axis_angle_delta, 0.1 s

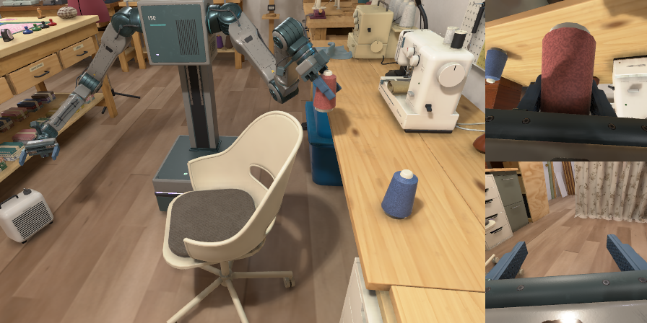R 574 -512 596, 91 41 -7, 41 -91 2, 110. L 641 623 923, 27 66 -71, -92 38 0, 54. Camera 1533 484 1275, -82 -13 -56, -12 99 -4

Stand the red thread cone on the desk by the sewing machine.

right position: 0.0 0.0 0.0; rotation: -0.38 -0.78 -0.49 0.1
left position: -2.9 6.8 -1.6; rotation: -0.01 0.03 1.00 2.0; gripper: 4.4
